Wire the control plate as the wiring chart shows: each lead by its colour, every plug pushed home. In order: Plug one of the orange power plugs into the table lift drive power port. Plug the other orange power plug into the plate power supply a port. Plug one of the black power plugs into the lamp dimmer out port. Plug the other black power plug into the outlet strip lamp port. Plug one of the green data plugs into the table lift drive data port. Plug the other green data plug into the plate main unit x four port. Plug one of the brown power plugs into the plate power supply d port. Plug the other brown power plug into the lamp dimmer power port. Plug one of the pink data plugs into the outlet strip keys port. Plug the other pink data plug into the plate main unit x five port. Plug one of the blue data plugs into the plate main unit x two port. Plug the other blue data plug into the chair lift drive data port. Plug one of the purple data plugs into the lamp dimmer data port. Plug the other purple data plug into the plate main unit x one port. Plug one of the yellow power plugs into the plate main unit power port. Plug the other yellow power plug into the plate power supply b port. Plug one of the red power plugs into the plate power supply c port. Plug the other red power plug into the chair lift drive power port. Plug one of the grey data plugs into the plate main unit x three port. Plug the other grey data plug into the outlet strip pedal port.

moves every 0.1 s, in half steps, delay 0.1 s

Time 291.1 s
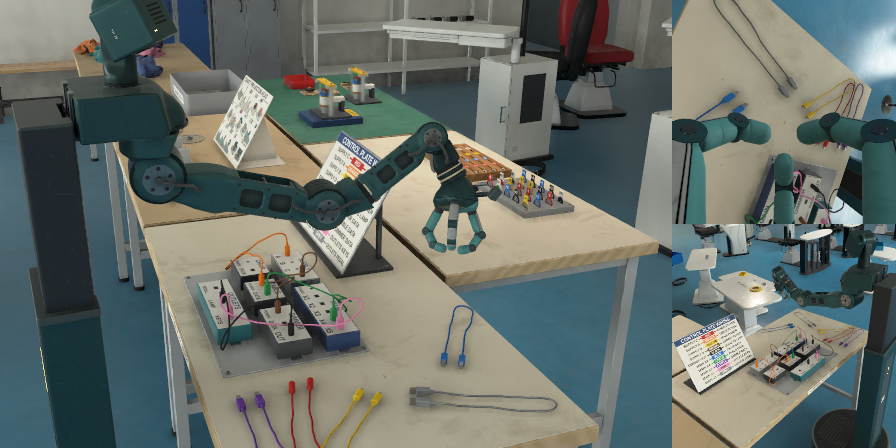C522 R564671624489583445407472477028t500478637i519511637m481511636e497649636

R498546500e500546500
R498544500e500544500
R500540500e500540500
R500538500e500538500
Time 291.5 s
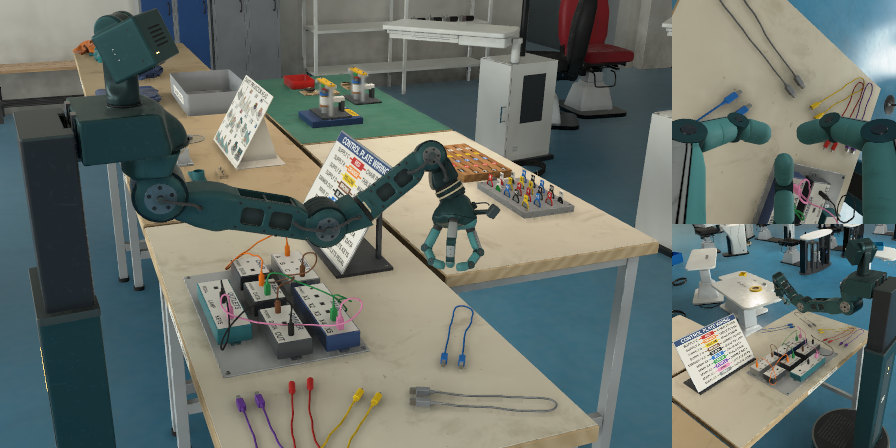C522 R564680625489583445407472477028t500478637i519511637m481511636e497658636

R500534500e502536500
R500526500e502532500
R500516500e502520500
R500506500
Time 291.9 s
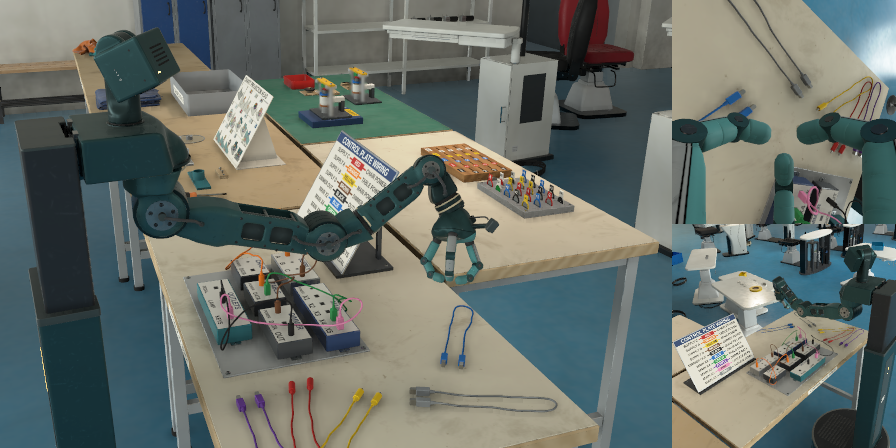C522 R564687625489583445407472477028t500478637i519511637m481511636e497666637

hold
hold
hold
hold
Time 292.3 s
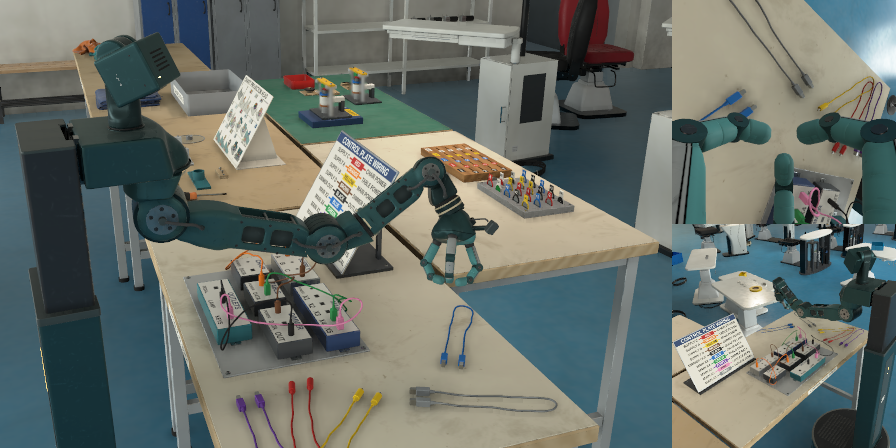C522 R564688624489583445407472477028t500478637i519511637m481511636e498667637

R502528502
R502558502
R502586502500500502500
R504602503
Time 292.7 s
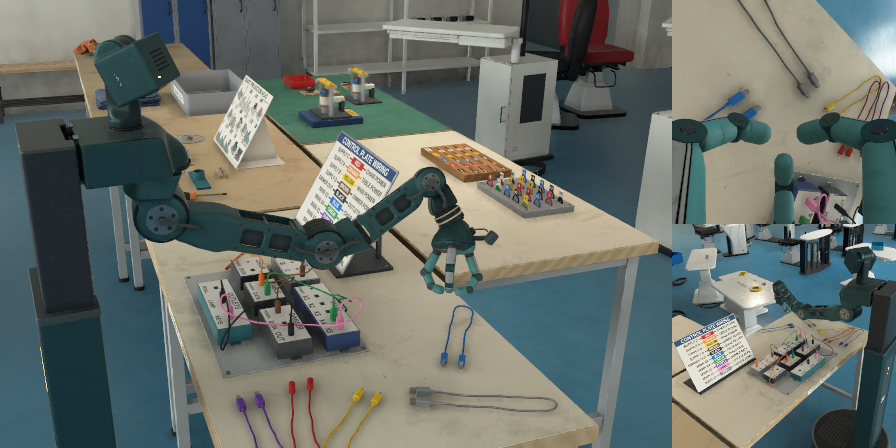C522 R564696625489583445407472477028t500478637i519511637m481511636e497670636

R500610502
R496608502
R496592501
R496570501
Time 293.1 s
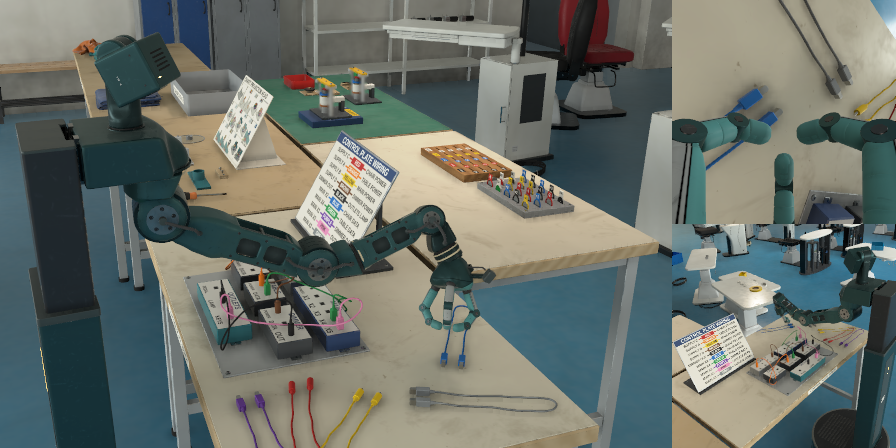C522 R564718625488583445407471477028t500478637i519511637m481511636e493679635

R496540501
R498514500
hold
hold
R500514500500500498500
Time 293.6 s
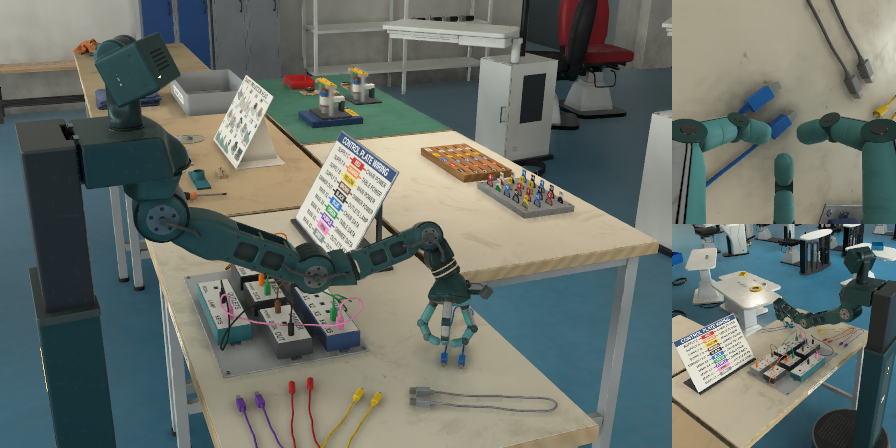C522 R563725625489583445407472477028t500478637i519511637m481511636e491683635

R500528500500502498500
R500530500
R502520500
R500516500
